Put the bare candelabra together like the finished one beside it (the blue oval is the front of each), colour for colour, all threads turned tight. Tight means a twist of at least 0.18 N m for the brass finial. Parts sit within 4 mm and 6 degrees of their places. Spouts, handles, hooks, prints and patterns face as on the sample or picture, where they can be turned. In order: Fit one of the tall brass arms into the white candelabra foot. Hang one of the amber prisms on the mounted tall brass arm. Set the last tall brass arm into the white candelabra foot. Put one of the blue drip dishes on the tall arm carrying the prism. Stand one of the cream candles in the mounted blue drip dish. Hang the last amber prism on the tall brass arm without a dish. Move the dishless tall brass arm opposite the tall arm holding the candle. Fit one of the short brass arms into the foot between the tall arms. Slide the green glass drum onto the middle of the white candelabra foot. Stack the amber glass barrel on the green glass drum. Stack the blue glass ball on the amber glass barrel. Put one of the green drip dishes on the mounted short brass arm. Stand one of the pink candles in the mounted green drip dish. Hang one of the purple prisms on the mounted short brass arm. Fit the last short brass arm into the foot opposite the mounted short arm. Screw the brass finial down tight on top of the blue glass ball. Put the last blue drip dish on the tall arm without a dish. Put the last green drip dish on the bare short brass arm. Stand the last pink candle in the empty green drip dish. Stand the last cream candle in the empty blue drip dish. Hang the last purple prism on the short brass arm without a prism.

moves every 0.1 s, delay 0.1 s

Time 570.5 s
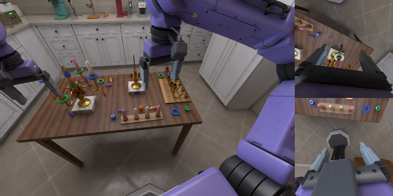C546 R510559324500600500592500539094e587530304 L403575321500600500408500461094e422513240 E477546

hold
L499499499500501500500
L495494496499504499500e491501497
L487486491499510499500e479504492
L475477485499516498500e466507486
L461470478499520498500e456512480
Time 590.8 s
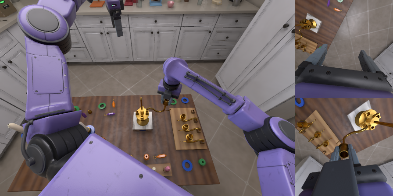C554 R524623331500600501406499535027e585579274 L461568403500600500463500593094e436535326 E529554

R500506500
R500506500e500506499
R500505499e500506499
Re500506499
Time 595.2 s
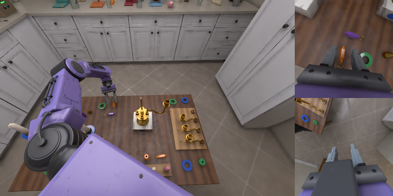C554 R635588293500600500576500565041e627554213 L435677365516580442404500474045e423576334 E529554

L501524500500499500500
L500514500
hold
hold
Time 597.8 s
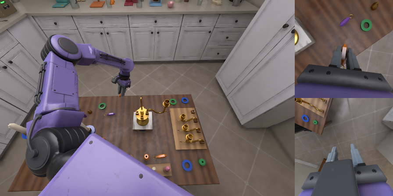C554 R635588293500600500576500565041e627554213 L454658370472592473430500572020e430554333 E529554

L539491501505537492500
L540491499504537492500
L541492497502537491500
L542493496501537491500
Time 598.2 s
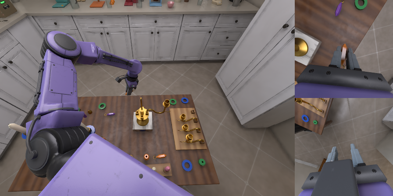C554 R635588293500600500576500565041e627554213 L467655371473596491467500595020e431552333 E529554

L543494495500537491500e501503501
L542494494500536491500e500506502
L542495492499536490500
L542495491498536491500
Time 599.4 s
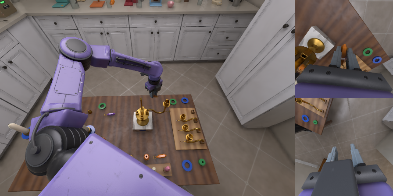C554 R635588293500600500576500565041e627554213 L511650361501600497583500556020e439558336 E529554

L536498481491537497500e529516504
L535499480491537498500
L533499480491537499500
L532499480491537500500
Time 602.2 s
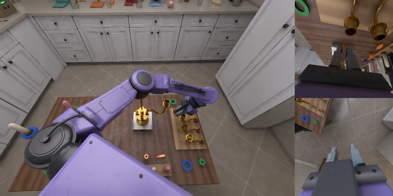C554 R635588293500600500576500565041e627554213 L542655332447585500502501400020e493580322 E529554

L488508499
L490508499
L491508499
L491508499
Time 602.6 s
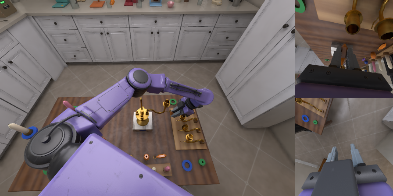C554 R635588293500600500576500565041e627554213 L538658332447585499502501400020e490580325 E529554

L492508500
L492508500
hold
hold
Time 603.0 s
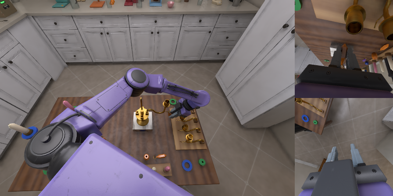C554 R635588293500600500576500565041e627554213 L535661331447585499502501400020e488581326 E529554

hold
hold
R492495500500503500500 L500500500500500500516
R483493501500506500510e499498501 L501499500
R467500502501509499500 L510490500
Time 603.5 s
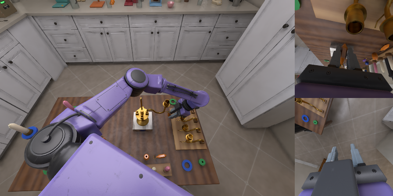C554 R634588293500600500576500565041e627554213 L535661331447585499502501400036e487581326 E529554

R454512503501512499500 L519481501
R443526503501514499500 L524473502500498499500
R437535502501515499500 L522471505500495498500
R433541502501515499500e501505508 L513465517500489496500
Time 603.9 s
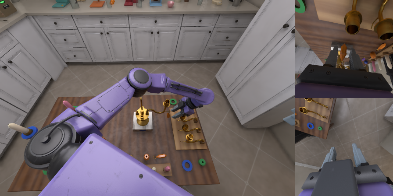C554 R621590294502600501584498554051e627553212 L540656332447585499503500400036e491579324 E529554

R432544503501515499500e500504514 L503460530500483493500
R432546503500515500500e499504521 L491454544501477491500
R432547503500515500500e497502527 L482452550502474489500
R434548503500514500500e495503533 L473451552503472489500
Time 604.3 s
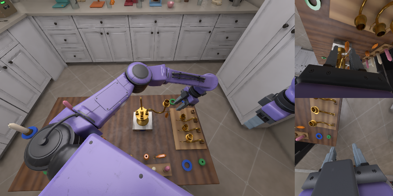C554 R599604295504600501592496539051e626555216 L542643340454588491520500402036e489572326 E529554

R435548502501514499500e492503539 L467451550504471489500
R436550502501514499500e489504544 L460452547505471490500e443473519
R438551502501514499500e485506548 L455452543506470490500e439474516
R442553502501514500500e482510549 L450453539507470491500
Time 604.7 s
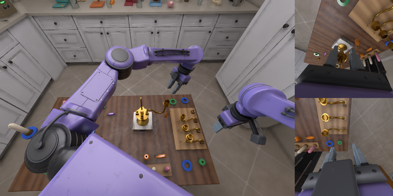C554 R577621296505600500597495522051e624555229 L532627357470594482551500414036e472562333 E529554

R449552502501513500500e481514546 L446454535508470492500
R462546501501510500500e483515537 L442455529508471493500
R476538500501507500500e489516525 L439456524509472493500
R489524500 L437456519509472494500
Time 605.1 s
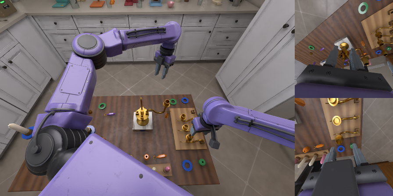C554 R560638296507600500600493507051e618559244 L514611370487598484578500437036e450554335 E529554

R496512499500502500500 L435458515509472495500
L434461512509474497500
L436466509508476498500
L446474508507481499500
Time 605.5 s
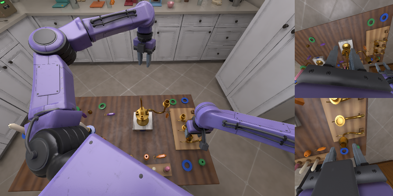C554 R557645296507600500600493503051e616562248 L492597376498600492594499466036e426548330 E529554

L459482507505485499500e470503486
L476490506e484504493
L489495503501496501500
hold
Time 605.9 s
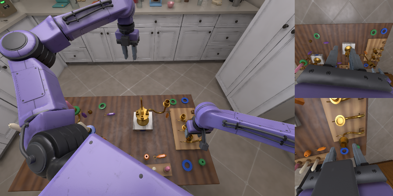C554 R557644296507600500600493504051e616562248 L477589378501600499599499484036e414548324 E529554

R500500500 L500500500
hold
hold
R500510501
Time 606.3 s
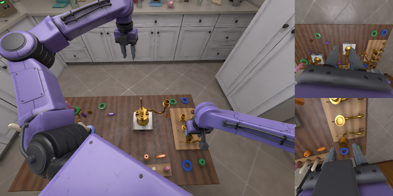C554 R557644296507600500600493504051e616562248 L476589378500600499599500486036e414548324 E529554

R500519501501501501500
R501527500
R501527500
R502524500500500500500e500516503 L500500500
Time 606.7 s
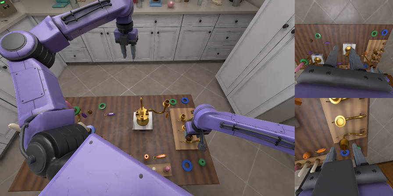C554 R557649296506600500600494503051e616564249 L476589378500600499599500485036e414548324 E529554

R501519500
R501512499
hold
hold
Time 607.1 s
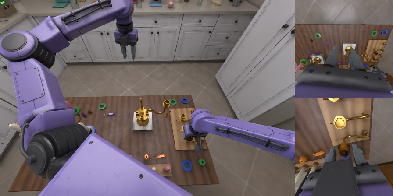C554 R557657296506600500600494503051e616569250 L476589378500600499599500485036e414548324 E529554

hold
R500500500500500500460
R500500500500500500460
R500500500500500500460
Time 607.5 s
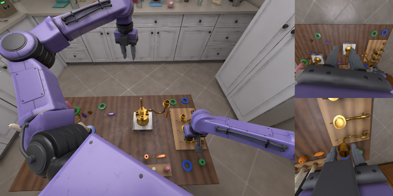C554 R557657296506600500600494503030e616570250 L476589378500600499599500485036e414548324 E529554

R500500500500500500490
R500500500500500500490
R500500500500500500490
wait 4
R499488500
R498475500
R497459500500498500500e501478494
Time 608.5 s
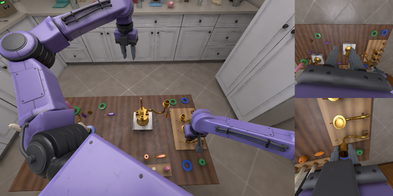C554 R557656296506600500600494503027e616569250 L476589378500600499599500485036e413548324 E529554

R494449500500494500500e501473492
R487439499500487500500e498471494
R478433498500479501500e493467498
R466436497500471501500e487471506
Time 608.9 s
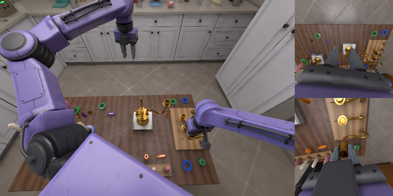C554 R554638296505600501599494511027e616560248 L476589378500600499599500485036e414548324 E529554

R455443496500466501500e480475515
R445454495499464501500e474482524
R440463495499464501500e470486529
R437472495499464502500e464492533
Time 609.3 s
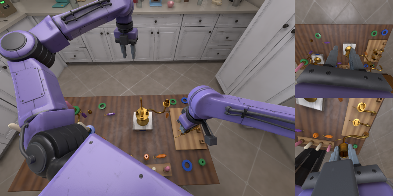C554 R539619295504600502588496548027e610551251 L476589378500600499599500485036e414548324 E529554

R435478495499464502500e461496534
R435484495499464502500e457501535
R436488496498464501500e454505534
R438493498498464501500e453510532
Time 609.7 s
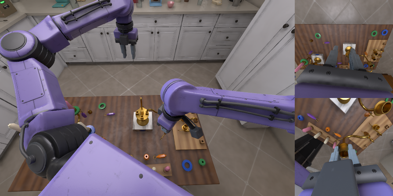C554 R517612293501600501560498580027e597549263 L476589378500600499599500485036e414548324 E529554

R441498500498464501500
R449504504499465501500
R458508509499467501500
R471513514499473501500e471526516
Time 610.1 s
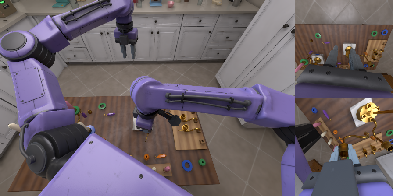C554 R498611293501600499521501598027e581553273 L476589378500600499599500485036e414548324 E529554

R482515517500480501500
R492512514500488501500
hold
hold
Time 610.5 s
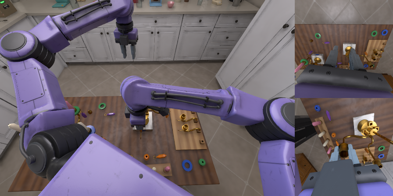C554 R492616298500600498499502600027e573561277 L476589378500600499599500485036e414548324 E529554

hold
hold
hold
R501501500501501500500
R501503501
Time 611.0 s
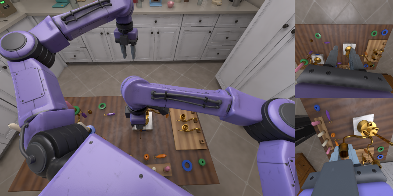C554 R492616298500600498498502600027e573561277 L476589378500600499599500485036e414548324 E529554

R501505500502501500500
R501506500
R501507500
R501507500
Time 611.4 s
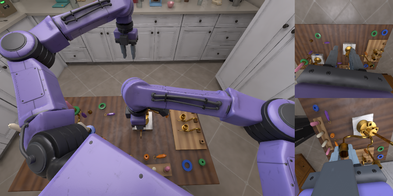C554 R492618298500600500499500600027e573562277 L476589378500600499599500485036e414548324 E529554

R500507500
R500506500
R500506500
R500506500
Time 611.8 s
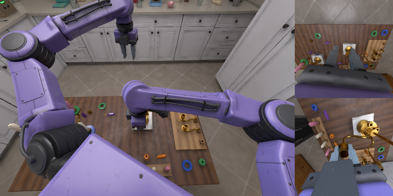C554 R492620299500600500499500600027e574563277 L476589378500600499599500485036e414548324 E529554

R500499500
hold
hold
hold
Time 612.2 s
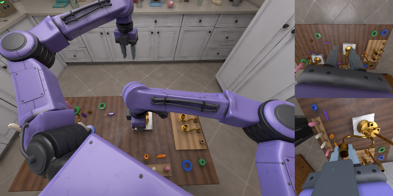C554 R492621298500600499499501600027e574563277 L476589378500600499599500485036e414548324 E529554

hold
hold
R501496500
R501493500
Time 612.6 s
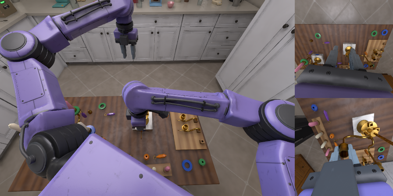C554 R492621298500600500499500600027e574563277 L476589378500600499599500485036e414548324 E529554

R500493500
hold
hold
hold
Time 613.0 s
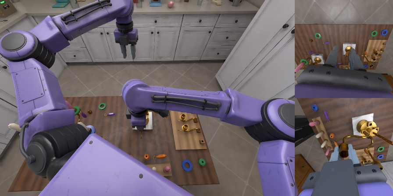C554 R492619299500600500499500600027e574562277 L476589378500600499599500485036e414548324 E529554

hold
R500502499
R500504499501500499500
R500506499
R500506500
R500507500500499500500
